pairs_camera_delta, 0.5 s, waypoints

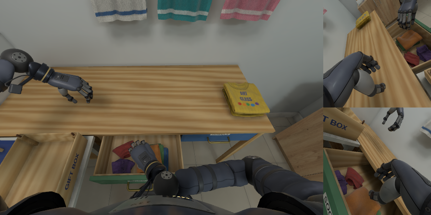R -102 208 566, -20 31 93, -60 -79 13, 39, tips 15 20 124, 21 74 125, 4 74 125, -12 75 122, -27 77 109. L -349 -31 576, 0 59 81, -99 10 -7, 40, tips 15 -19 124, 21 -74 125, 4 -74 125, -12 -75 122, -27 -77 109. Base. Head 0 54. Camera 1403, 0 -58 -81

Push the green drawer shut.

R: position x=+45 y=+15 z=-6 rotation rx=+7.9 ry=+9.7 rz=+23.2 grip=+1 thumb thumb_x=+0 thumb_y=+0 thumb_z=+0 index index_x=+0 index_y=+0 index_z=+0 middle middle_x=+0 middle_y=+0 middle_z=+0 ring ring_x=+0 ring_y=+0 ring_z=+0 little little_x=+0 little_y=+0 little_z=+0 | L: position x=+0 y=+0 z=+0 grip=-1 thumb thumb_x=+0 thumb_y=+0 thumb_z=+0 index index_x=+0 index_y=+0 index_z=+0 middle middle_x=+0 middle_y=+0 middle_z=+0 ring ring_x=+0 ring_y=+0 ring_z=+0 little little_x=+0 little_y=+1 little_z=+0
